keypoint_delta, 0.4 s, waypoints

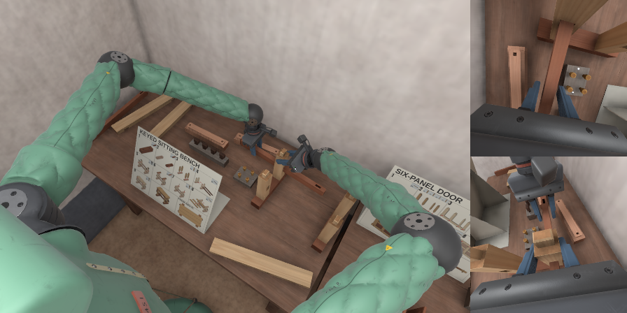R 188 1009 661, -60 64 47, 62 0 79, 40. L 87 1069 742, 13 99 -11, -62 0 -79, 34. Base. Camera 1193, -1 83 55, 100 1 0

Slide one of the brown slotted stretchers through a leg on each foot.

R500500500524500532475499469 L413514569562473451562473451 B500500500
